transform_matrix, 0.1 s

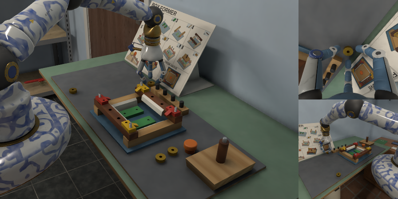R 628 183 41, 0 -1 -100, 100 2 0, 44, tips 0 -30 147, 26 15 146, -26 15 146. Base. Camera 1 -744 609, 48 71 -51, 84 -54 3
matrix: -0.018 1.000 0.003 0.628 1.000 0.018 -0.009 0.183 -0.009 0.003 -1.000 0.041; gripper: 0.044; thumb: 0.000 -0.030 0.147; index: 0.026 0.015 0.146; middle: -0.026 0.015 0.146
base: 0.000 0.000 0.000

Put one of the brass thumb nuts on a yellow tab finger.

matrix: -0.018 1.000 0.004 0.628 1.000 0.018 -0.008 0.183 -0.008 0.004 -1.000 0.029; gripper: 0.045
